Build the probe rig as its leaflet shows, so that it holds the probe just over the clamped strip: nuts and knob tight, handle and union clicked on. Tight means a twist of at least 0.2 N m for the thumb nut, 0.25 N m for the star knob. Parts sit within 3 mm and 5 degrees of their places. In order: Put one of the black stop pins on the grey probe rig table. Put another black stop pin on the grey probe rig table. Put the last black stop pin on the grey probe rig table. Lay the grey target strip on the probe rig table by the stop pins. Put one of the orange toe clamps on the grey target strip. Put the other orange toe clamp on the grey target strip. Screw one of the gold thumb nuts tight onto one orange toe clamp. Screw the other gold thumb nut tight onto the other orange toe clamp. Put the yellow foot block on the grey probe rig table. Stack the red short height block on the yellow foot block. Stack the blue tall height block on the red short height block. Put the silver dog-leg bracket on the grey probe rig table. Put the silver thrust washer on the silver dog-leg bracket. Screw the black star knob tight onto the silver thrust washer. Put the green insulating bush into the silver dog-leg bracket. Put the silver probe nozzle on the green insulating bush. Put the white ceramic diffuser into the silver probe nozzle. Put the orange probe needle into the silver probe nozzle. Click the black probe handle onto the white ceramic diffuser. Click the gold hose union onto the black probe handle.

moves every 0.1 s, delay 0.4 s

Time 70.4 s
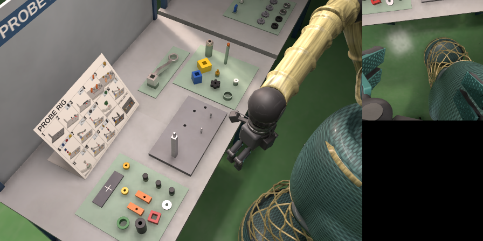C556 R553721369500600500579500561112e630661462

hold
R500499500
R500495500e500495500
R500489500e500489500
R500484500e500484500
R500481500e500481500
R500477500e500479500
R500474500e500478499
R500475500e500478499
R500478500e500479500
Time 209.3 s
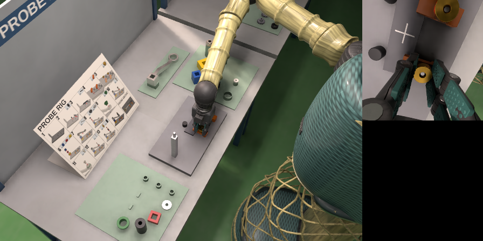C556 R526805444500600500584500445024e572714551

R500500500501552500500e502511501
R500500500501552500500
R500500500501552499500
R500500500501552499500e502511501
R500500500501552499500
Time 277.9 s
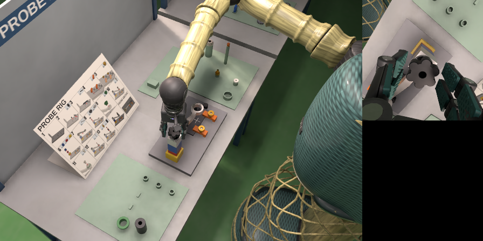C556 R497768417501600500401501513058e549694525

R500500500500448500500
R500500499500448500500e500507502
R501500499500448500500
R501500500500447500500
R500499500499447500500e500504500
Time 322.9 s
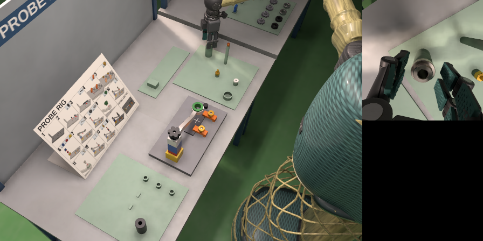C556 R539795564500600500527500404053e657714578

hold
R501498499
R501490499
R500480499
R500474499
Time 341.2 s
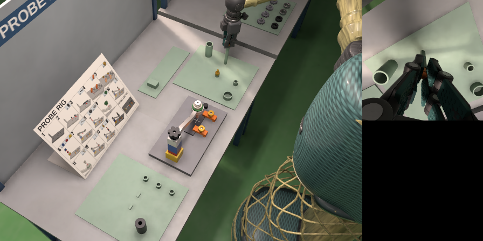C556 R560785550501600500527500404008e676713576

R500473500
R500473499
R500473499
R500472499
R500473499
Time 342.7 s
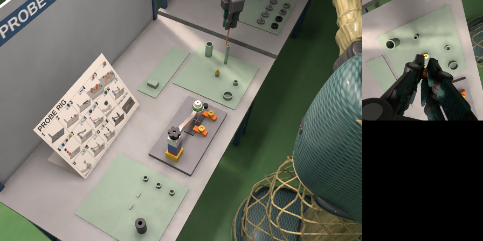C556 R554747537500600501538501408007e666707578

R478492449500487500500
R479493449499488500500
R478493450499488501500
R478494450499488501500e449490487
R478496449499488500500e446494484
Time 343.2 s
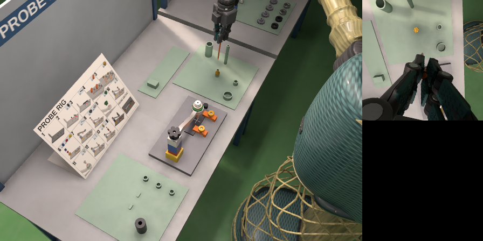C556 R542741510500600500558500419007e641701577

R478497449499488500500e446494481
R478499450500488501500e448493479
R479503452500488501500e451496478
R481507456499489500500
R487514471499493500500
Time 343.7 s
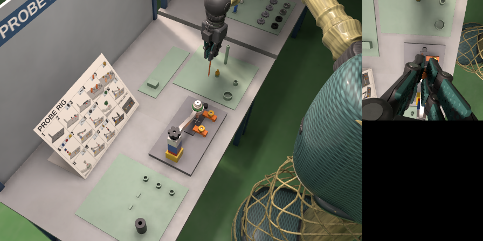C556 R531738483500600500575500434007e612695571

R494518488500496501500
R500512498
hold
R500500500
hold
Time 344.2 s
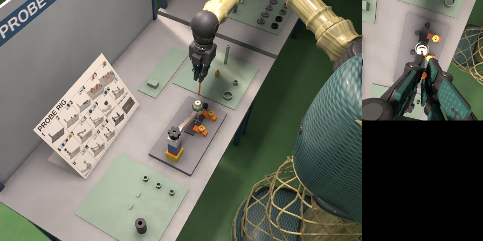C556 R521741460501600500586499450007e588693560

hold
hold
R501499500
R501499500
R501500500
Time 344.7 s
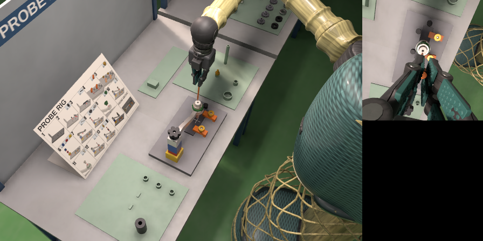C556 R520744459500600500587500451007e588695560

hold
hold
hold
R500505499500500499500
R499510499500501498500
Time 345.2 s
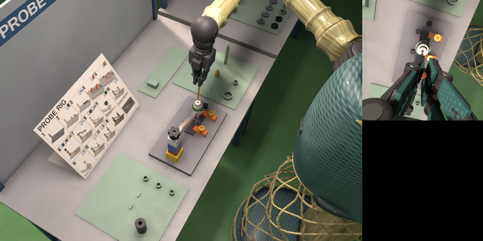C556 R521744459500600500587500451007e588695560

R499513499
R500513499
R501517499e500512502
R500522500
R500527500
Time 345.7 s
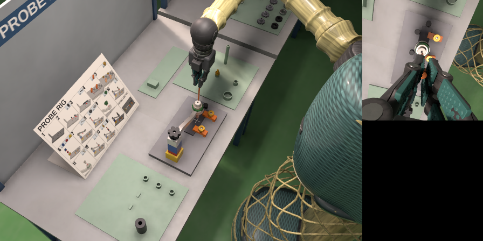C556 R521746459501600500587499451007e587696560

R500528499
R500527499
R500527499
R501528499e500515501
R501527499e500518501
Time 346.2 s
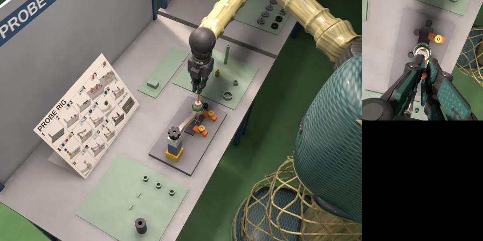C556 R521759460502600500587498450007e587702560

R500524500
R500519500
R500511499
R500503499
hold
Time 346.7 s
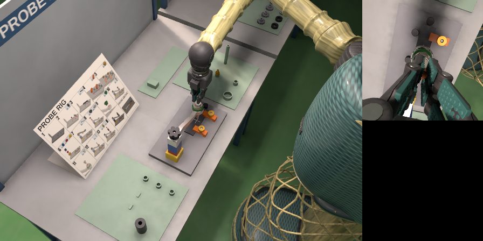C556 R521772459502600500587499450007e586709560

hold
R500500500500500500514
hold
hold
hold
R500493499
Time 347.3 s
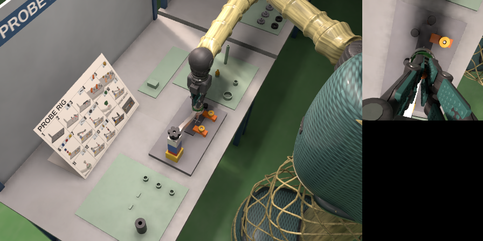C556 R521777459501600500587499450008e586711560

R500478498
R496465490
R490461477e478482485
R484467465500499500503e467485477
R479476457e459487469
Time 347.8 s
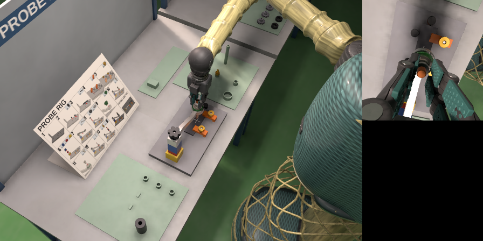C556 R521776459501600500587499450021e586711560

R478484452500500500507e456490465
R478490450e457493463
R477495450500500500506e458496460
R477498450e460498458
R477501450500500501505e463497457
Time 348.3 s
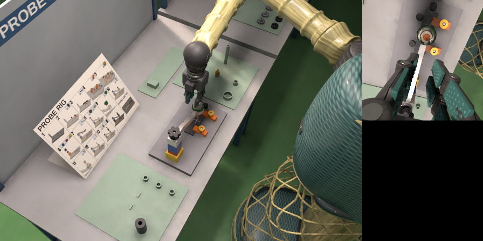C556 R515759446501600500587499451024e574702551

R477503450e466498457
R477504450499500501506e468501456
R477506450e470504455
R477509450500500500505e472505454
R477511450e474506452
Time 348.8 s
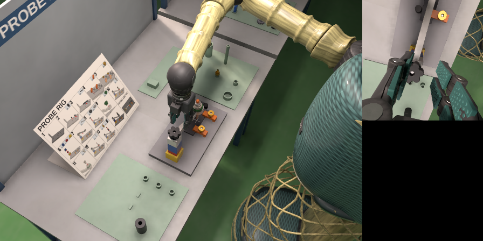C556 R503757419501600500587499451042e551699529

R477512451e477508453
R477513451
R478515452
R478517452
R478520453
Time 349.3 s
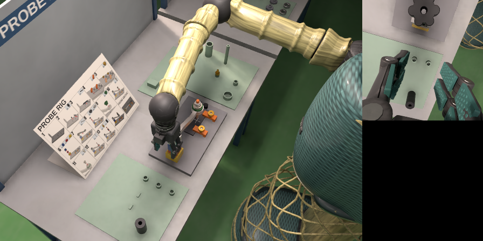C556 R490760392502600500587498451053e535700504

R478523454e489516453
R479526456e491519453
R480529458e493520455
R482534463
R485539470
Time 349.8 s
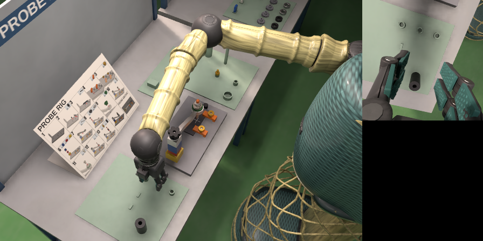C556 R479769366502600501587498451053e526705476

R490539480
R494532490499500502500
R498521498
R500510501
hold
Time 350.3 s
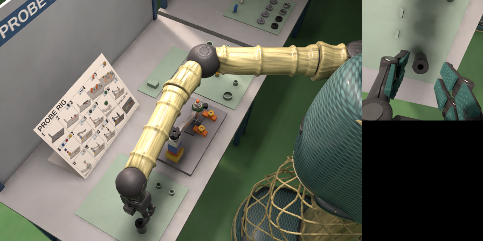C556 R469785345502600501587498451053e523716452

hold
hold
R500506501
R500513500499500501500
R500518500
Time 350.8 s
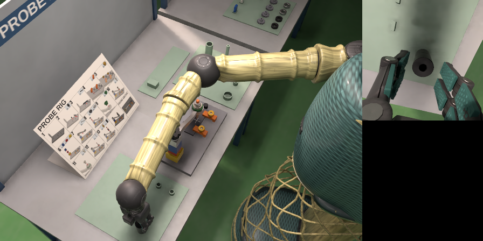C556 R468795342501600500587499451053e523721448

R500519500
R501518500
R501514500
R500508500
hold
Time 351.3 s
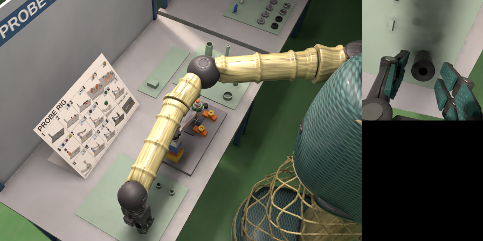C556 R468800342500600499587500451053e523723449

hold
R500499500500500500470
hold
hold
hold
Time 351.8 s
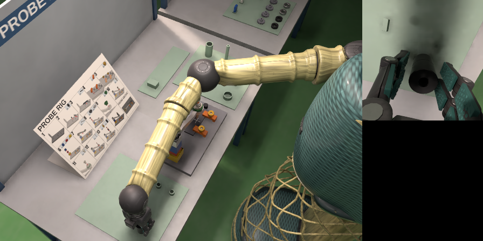C556 R468806342500600499587499451053e523727448

R500498500
R501486501
R502471503
R505459509
R508454516
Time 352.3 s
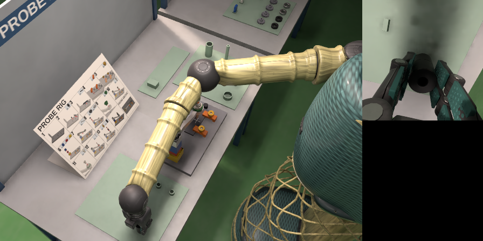C556 R468806342500600499587499451034e523726448

R510453523e501476530
R513457529e502479535
R516461533
R517464536
R518467538
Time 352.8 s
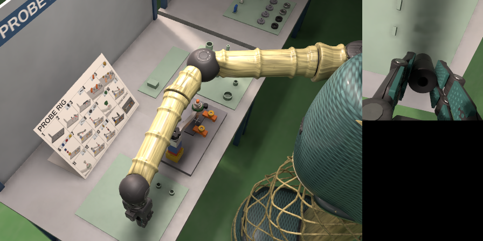C556 R470788347499600499587500451034e523715458

R519470540
R519472542
R519475544e514489543
R520477544e516491543
R521478545e519490545
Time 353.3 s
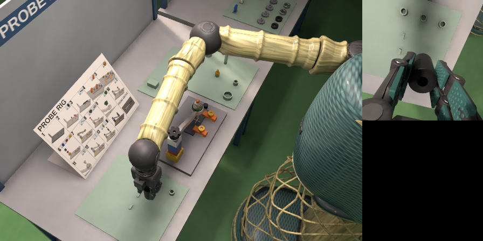C556 R478770364499600499587500451034e525706475

R521480545e521491545
R521483546
R521484547
R522485547
R522487547e529497543
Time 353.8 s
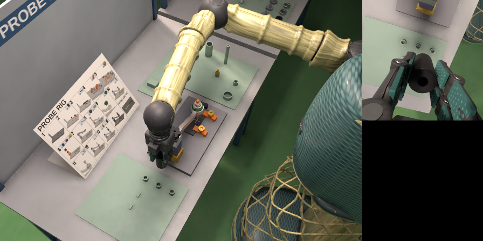C556 R488756387499600498587500451034e534699500

R522489548e531499542
R522492548e533499541
R522493548e536499541
R522495548e538501540
R522498548e540503539
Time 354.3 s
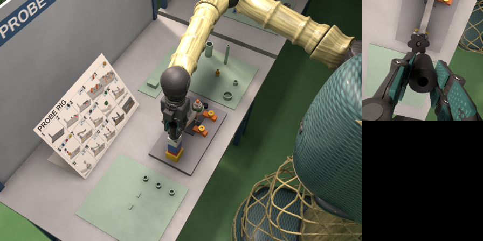C556 R499748412499600498587500451034e548695523

R522503549e541505536
R522508548e542509534
R520517544e541512531
R517526538e536517526
R511533525
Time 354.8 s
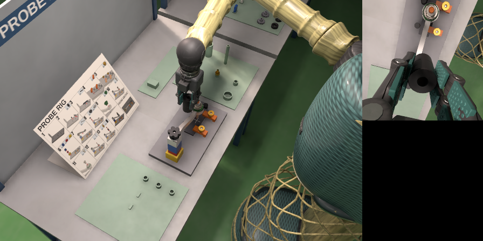C556 R511745437499600498587500451034e567695545

R506536512
R502532503
R500524500
R500513499
hold
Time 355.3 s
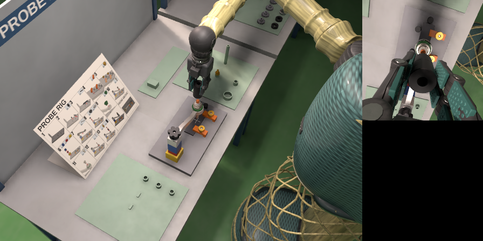C556 R520755459500600498587499451034e587702560

hold
hold
hold
hold
R500499499
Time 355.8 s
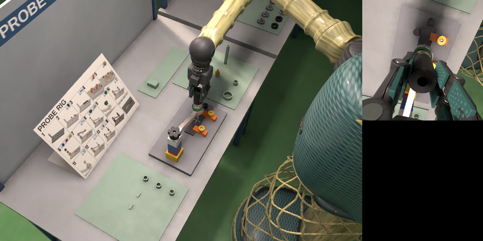C556 R521766460500600499587499451034e587706561

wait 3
R500505499
R500511499e500510501
R500512500
R500508500
R500504499
hold
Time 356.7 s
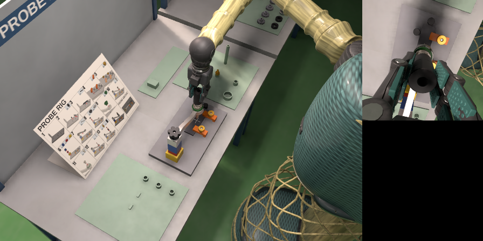C556 R521767459500600499587499451034e587707561

hold
hold
R500504500
R500508500
R500510499
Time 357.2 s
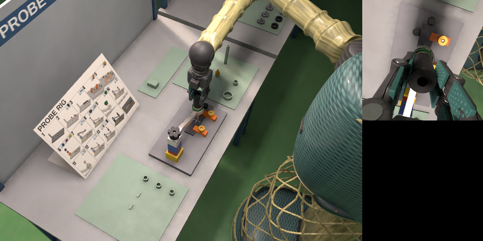C556 R521771459500600499587499451034e587710561

R500511499
R500512499
hold
R500511499500500500500
hold
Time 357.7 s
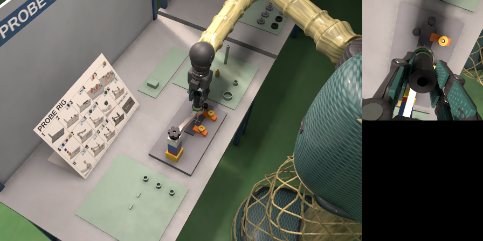C556 R521772459500600499587500451034e587710561

hold
R500502499
R500496500
R500495500
hold
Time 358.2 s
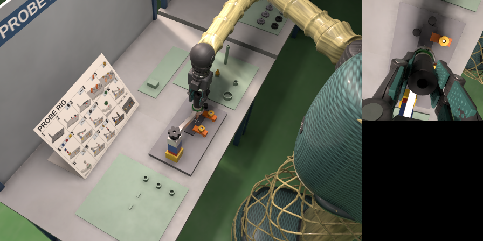C556 R521773459499600499587500451035e587710561

R500498499
hold
hold
hold
hold
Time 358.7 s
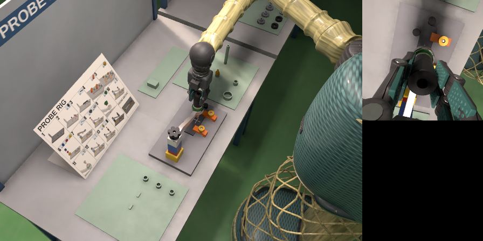C556 R521772459500600499587500451034e587710561

R500501499
R500503499
R500503499
hold
hold
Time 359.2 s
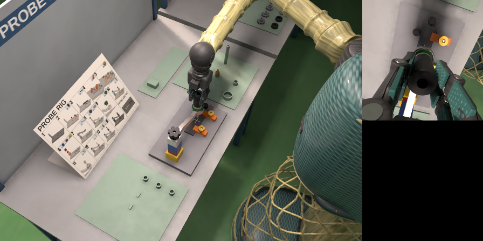C556 R521772459500600499587500451034e587710561

R500500500500500500515
hold
hold
hold
R500493499
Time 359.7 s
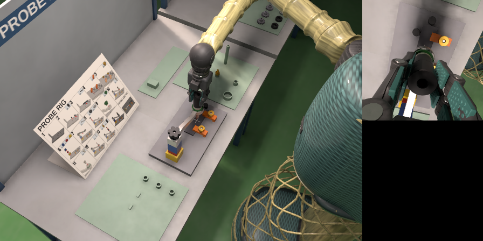C556 R521773459500600499587500451035e587710561

R500479499e501493501
R503472506500502500500e507490503
R509474519500504499500e520490511
R515484532500506499496e534495518
R519498543500508500500e545500521
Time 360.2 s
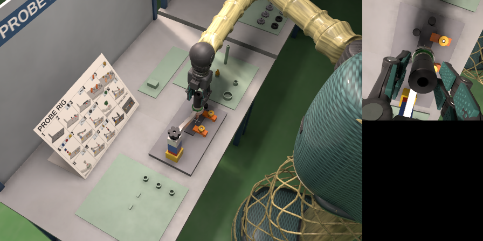C556 R521771459500600499587500451050e587709561

R522511547500509500491e553505522
R521513547500509500500e554506520
R520515546501509499495e551509517
R520516545501509499500e550507514
R520520544501509499495e549509512
